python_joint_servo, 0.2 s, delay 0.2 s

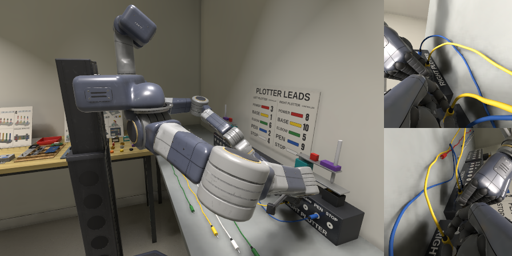R joints 68 85 -111 83 -38 35 57, 549 -271 46, 60 5 -79, -3 100 4, 1, tips 18 35 106, 20 57 108, 7 45 63, -10 43 55, -22 42 51. L joints 1 84 -107 75 53 -34 -10, 548 -143 46, 63 7 -78, 4 99 12, 1, tips 18 -35 106, 19 -57 109, 7 -45 63, -11 -43 55, -22 -42 50. Torso joints 526. Base. Camera 39 -736 486, 29 92 -27, 95 -30 -1
right.servo_j([1.182, 1.481, -1.942, 1.457, -0.671, 0.615, 0.987])
right.gripper.move(0.001)
right.move_thumb(0.018, 0.035, 0.106)
right.move_index(0.020, 0.057, 0.108)
right.move_middle(0.007, 0.045, 0.063)
right.move_ring(-0.010, 0.043, 0.055)
right.move_little(-0.022, 0.042, 0.051)
left.servo_j([0.023, 1.470, -1.867, 1.315, 0.930, -0.598, -0.166])
left.gripper.move(0.001)
left.move_thumb(0.018, -0.035, 0.106)
left.move_index(0.019, -0.057, 0.109)
left.move_middle(0.007, -0.045, 0.063)
left.move_ring(-0.011, -0.043, 0.055)
left.move_little(-0.022, -0.042, 0.050)
torso.move(0.526)
base.move(0.000, 0.000, 0.000)

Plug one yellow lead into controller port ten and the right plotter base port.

right.servo_j([1.178, 1.480, -1.941, 1.452, -0.671, 0.617, 0.986])
right.gripper.move(0.000)
right.move_thumb(0.020, 0.055, 0.094)
right.move_index(0.022, 0.039, 0.095)
right.move_little(-0.021, 0.042, 0.051)
left.servo_j([0.020, 1.471, -1.867, 1.309, 0.937, -0.595, -0.173])
left.gripper.move(0.000)
left.move_thumb(0.020, -0.056, 0.093)
left.move_index(0.023, -0.037, 0.095)
left.move_ring(-0.010, -0.043, 0.056)
left.move_little(-0.021, -0.042, 0.050)
